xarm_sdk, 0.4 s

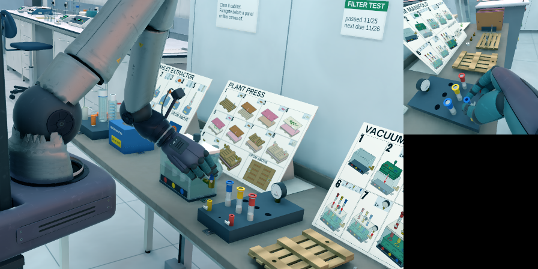R 473 -51 919, 66 -16 -73, -23 -97 0, 1, tips 15 34 124, 16 57 125, 7 44 65, -9 41 58, -21 40 52. Base. Camera -375 -707 1340, 74 61 -29, 65 -76 7
arm.set_servo_cartesian([472.6, -51.5, 919.4, 179.9, -42.9, -13.4])
arm.set_gripper_position(10)
arm.move_thumb(15.2, 34.4, 123.8)
arm.move_index(15.9, 57.0, 125.2)
arm.move_middle(6.5, 43.9, 64.9)
arm.move_ring(-9.5, 40.8, 57.6)
arm.move_little(-21.3, 40.1, 52.2)
base.move(0.0, 0.0, 0.0)

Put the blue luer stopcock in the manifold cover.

arm.set_servo_cartesian([516.2, 36.4, 973.5, 180.2, -43.1, -10.5])
arm.set_gripper_position(0)
arm.move_thumb(16.1, 44.2, 120.9)
arm.move_index(17.6, 46.4, 121.6)
arm.move_middle(6.5, 44.4, 62.8)
arm.move_ring(-10.4, 41.2, 56.2)
arm.move_little(-21.1, 40.7, 51.6)
base.move(0.0, 0.1, 0.0)
